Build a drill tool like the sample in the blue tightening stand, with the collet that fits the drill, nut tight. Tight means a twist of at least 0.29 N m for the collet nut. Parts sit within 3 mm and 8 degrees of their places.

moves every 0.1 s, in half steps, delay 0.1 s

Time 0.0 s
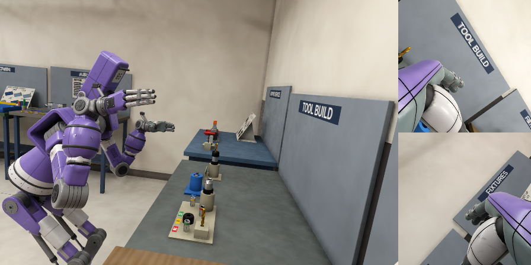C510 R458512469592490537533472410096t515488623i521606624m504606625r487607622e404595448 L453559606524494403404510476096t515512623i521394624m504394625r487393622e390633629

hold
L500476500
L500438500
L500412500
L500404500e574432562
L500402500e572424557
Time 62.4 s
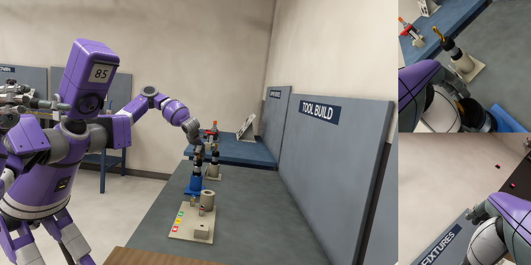C510 R432512369599490494492472404096t515488623i521606624m504606625r487607622e374595373 L507594573500600500471500404048t515485625i524421626m506422625r490460563e437519587

L498500499502382501500
L500502500501384503500
L500500500500384500500r500500501
L500500500500384500500
L500500500500386500500
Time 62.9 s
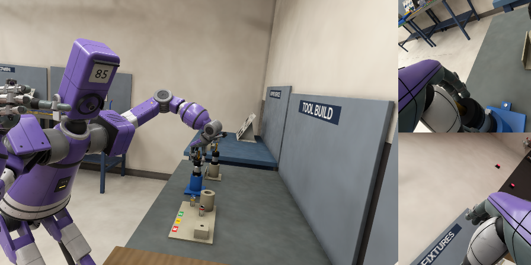C510 R432512369599490494492472404096t515488623i521606624m504606625r487607622e374595372 L507594573500600500569500428048t515485625i523421626m506422625r490460566e456522575

L502500501500386500500
L502500501500386500500
L500500500500386500500
L500502500500384500500
L499500502500384500500
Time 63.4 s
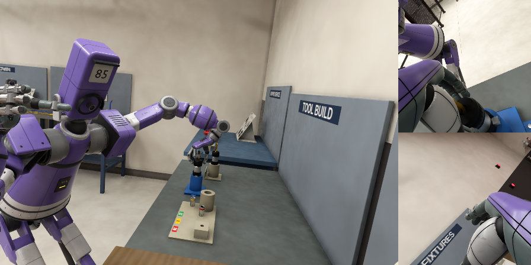C510 R432512369599490494492472404096t515488623i521606624m504606625r487607622e374595373 L507594573500600500597500522048t515485625i523421626m506422625r490460566e463529573

L499500502500382500500
L500500500498386499500e440496558
L498500499498382499500
L498500499500386500500
L498500499500386500500e417448525
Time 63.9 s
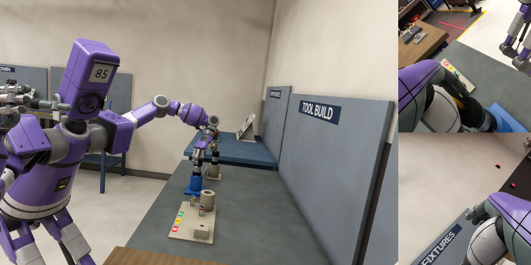C510 R432512369599490494492472404096t515488623i521606624m504606625r487607622e374595373 L507594573500600500528500596048t515485625i523421626m506422625r490460566e451530585

L500500500500386500500t500497500i500504500m500503500
L499498502500384500500t500495500i500506500m500505500
L497498501500394500500t500495500m500505500
L497500501501430498500t500495500i500504500m500504500
L498500499501480498500t501495499i500503499m500501499
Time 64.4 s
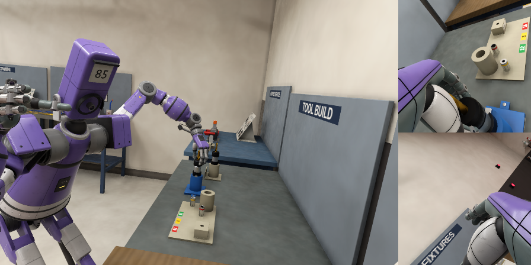C510 R432512369599490494492472404096t515488623i521606624m504606625r487607622e374595372 L507594573499600499436500577041t515482625i524426626m506426625r490460566e431514586

L500500500500542500500t501487497i499507498m500506498r500500498
L502500501500590500500t502479494i499511497m500511496r500500497
L502502501500612500500t500478495i499511498
L502500501500620500500t500477495i499512498m500511497r500500497
L500500500500618500500t499478495r500500497
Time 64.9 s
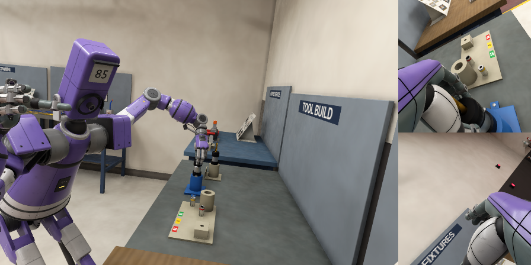C510 R432512369599490494492472404096t515488623i521606624m504606625r487607622e374595373 L507594573500600500487500599037t517480624i524428625m506427625r490460563e438521589

L500500500500620500500
L500500500500620500500t498480495i499511497m499510497r500500497e581528448
L500502500500618500500t498482496i499510498m499509498
L500502500500620500500t498484496i499509498m500508498r500499497
L500500500500618500500t499485497i499508499
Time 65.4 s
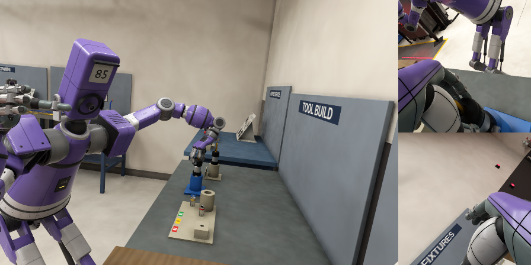C510 R432512369599490494492472404096t515488623i521606624m504606625r487607622e374595372 L507594573500600499580500560037t516479624i524428625m506427625r490460559e458532580

L501500498500618500500r500499498e520472454
L501502498502618501500t500485497i499507499r500499498e506458457
L501502498502616501500t500486497m500507498r500499499
L500500500500618500500t499486497r500499499
L500500500500616500500t499487497m500506498r500498499
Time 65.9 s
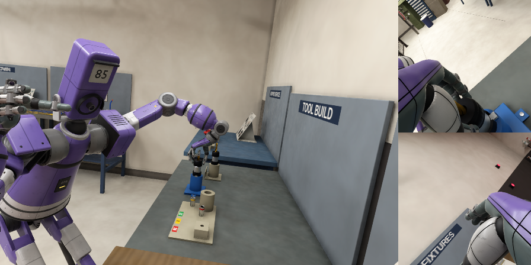C510 R432512369599490494492472404096t515488623i521606624m504606625r487607622e374595372 L507594573500600500593500462037t516480624i524428626m506427625r490458556e462525570

L500500500501618498500t499486497
L500500500501618498500t499485497m500507498
L500500500500618500500t500482496i499507498
L498502499500614500500t500481496i499508498m500508498
L498500499500616500500
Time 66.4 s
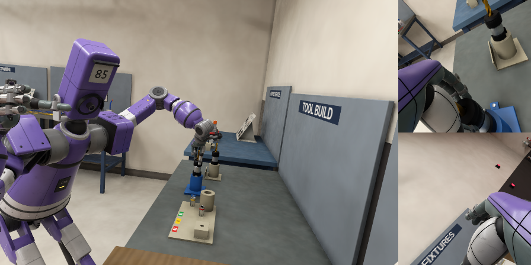C510 R432512369599490494492472404096t515488623i521606624m504606625r487607622e374595372 L507595573500600500513500401037t515480624i524429625m507428625r490456555e450519578

L498500499500616500500t500480496
L497500501500608500500t500485497i499507499m500507498
L497500501500568500500t500495499i500502499m500502499
L499500502500528500500t500501500i500499500m500499500
Lt499502500m500499500
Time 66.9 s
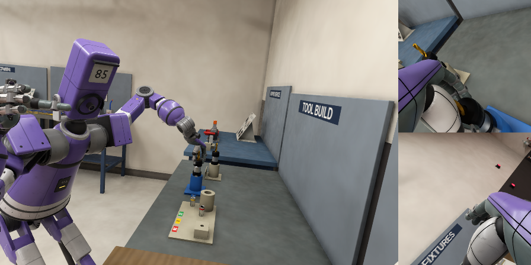C510 R432512369599490494492472404096t515488623i521606624m504606625r487607622e374595372 L507595573500600500435500424038t517480624i524428625m507427625r490456555e430520591

Lt499502500i500499500m500498500
Lt499502500i500498500m500498500
Lt499503500i500497500m500497500
L500502500500492500500
L500500500500454500500i500497500r500501503
L500500500500412500500t499500500r500501505
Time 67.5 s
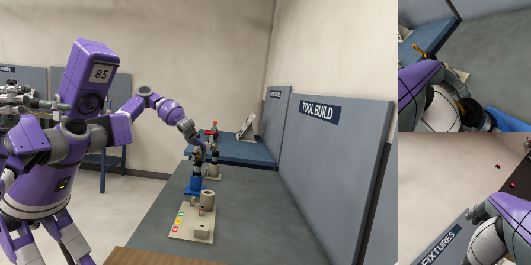C510 R432512369599490494492472404096t515488623i521606624m504606625r487607622e374595372 L507595573500600500436500423046t515485624i524424625m507423625r490456555e430520591

L500500500500386500500m500499500r500501505e590504454
L500502500500382500500t500499500r500501505
L500500500500384500500r500501505
L500500500499384502500i499500500r500501504
L500500500499386502500r500501503e558506446
